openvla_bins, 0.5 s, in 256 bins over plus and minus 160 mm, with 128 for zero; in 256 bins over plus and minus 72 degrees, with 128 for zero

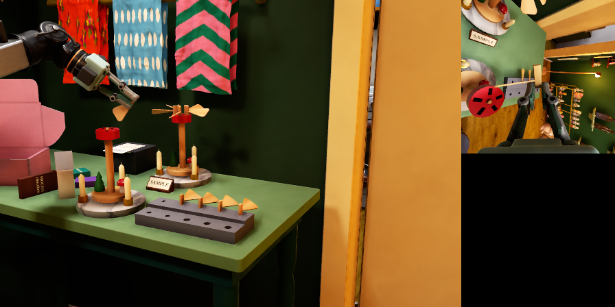R -249 -133 1180, 79 58 19, 61 -72 -33, 12. Base. Camera 426, 0 -97 -24

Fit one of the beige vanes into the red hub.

108 113 117 70 106 94 18 128 128 128
